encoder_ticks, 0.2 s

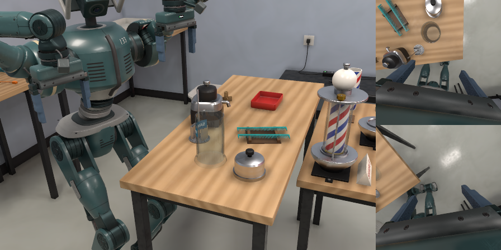R joints -20 128 35 106 -53 89 -146, 390 -310 293, 0 0 -100, 0 -100 0, 110. L joints 134 19 -102 84 -49 98 -116, 413 52 364, 0 0 -100, 0 -100 0, 110. Torso joints 376. Base. Camera 1222 -668 644, -66 61 -43, 69 72 -4
1826,3510,2445,3257,1447,3058,388,110,3572,2261,890,3001,1487,3165,725,110,376,0,0,2048

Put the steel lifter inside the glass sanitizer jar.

1826,3509,2446,3256,1447,3059,388,110,3571,2262,893,3000,1487,3167,726,110,350,0,0,2048
